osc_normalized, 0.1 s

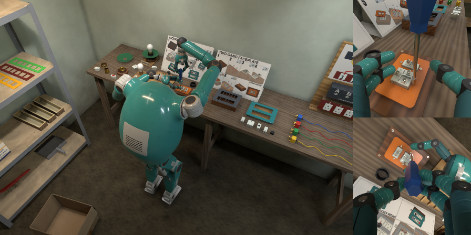R 458 68 1044, -1 3 -100, -64 77 2, 12, tips 0 -15 145, 12 17 146, -12 11 146. L 456 73 914, 38 -87 -33, -92 -40 -1, 50, tips 0 35 146, 12 -33 146, -12 -33 146. Base. Camera -874 -666 2171, 59 34 -73, 50 -87 0

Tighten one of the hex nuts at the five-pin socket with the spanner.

[-0.009, 0.002, -0.001, 0.002, -0.004, 0.333, 1.00, 0.000, 0.000, 0.000, 0.000, 0.000, 0.000, 0.000, 0.000, 0.000, 0.000, 0.000, 0.000, 0.000, 0.000, 0.000, 0.20, 0.000, 0.000, 0.000, 0.000, 0.000, 0.000, 0.000, 0.000, 0.000, 0.000, 0.000, 0.000]
